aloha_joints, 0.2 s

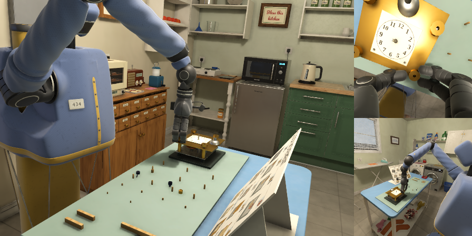R joints 130 7 -110 116 -60 29 -98, 565 131 85, 0 -1 -100, 46 -89 1, 24, tips 0 -24 159, 15 23 160, -15 22 160. Torso joints 454. Base. Camera 1141 -782 472, -53 81 -26, 82 57 8
[2.261, 0.124, -1.924, 2.027, -1.042, 0.503, -1.712, 0.16, 0.000, -0.024, 0.159, 0.015, 0.023, 0.160, -0.015, 0.022, 0.160, 0.454, 0.000, 0.000, 0.000]

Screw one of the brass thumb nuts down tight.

[2.264, 0.125, -1.922, 2.026, -1.044, 0.508, -1.712, 0.16, 0.000, -0.024, 0.159, 0.015, 0.023, 0.160, -0.015, 0.023, 0.160, 0.454, 0.000, 0.000, 0.000]
